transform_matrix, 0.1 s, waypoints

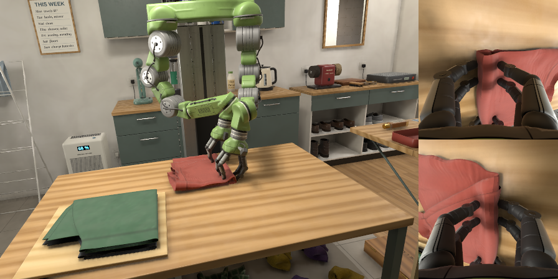R 302 -40 21, 0 -27 -96, -6 96 -27, 30, tips 18 -22 147, 18 25 147, -18 25 146, -18 -24 147. L 479 -36 21, 0 -28 -96, 2 -96 28, 34, tips 18 23 147, 18 -26 146, -18 -26 146, -18 26 146. Base. Camera 1427 -286 488, -93 18 -31, 21 98 -7
right matrix: -0.998 -0.057 -0.001 0.302 -0.055 0.962 -0.269 -0.040 0.016 -0.269 -0.963 0.021; gripper: 0.030; thumb: 0.018 -0.022 0.147; index: 0.018 0.025 0.147; middle: -0.018 0.025 0.146; ring: -0.018 -0.024 0.147
left matrix: 1.000 0.021 0.002 0.479 0.021 -0.960 -0.279 -0.036 -0.004 0.279 -0.960 0.021; gripper: 0.034; thumb: 0.018 0.023 0.147; index: 0.018 -0.026 0.146; middle: -0.018 -0.026 0.146; ring: -0.018 0.026 0.146
base: 0.000 0.000 0.000

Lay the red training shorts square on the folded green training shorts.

right matrix: -0.998 -0.058 -0.001 0.302 -0.054 0.945 -0.324 -0.046 0.020 -0.323 -0.946 0.019; gripper: 0.014; thumb: 0.018 -0.012 0.147; index: 0.018 0.017 0.147; middle: -0.018 0.018 0.147; ring: -0.018 -0.015 0.147
left matrix: 1.000 0.022 0.001 0.479 0.021 -0.944 -0.329 -0.041 -0.006 0.329 -0.944 0.019; gripper: 0.021; thumb: 0.018 0.015 0.147; index: 0.018 -0.020 0.147; middle: -0.018 -0.020 0.147; ring: -0.018 0.019 0.147
base: -0.001 0.000 0.000
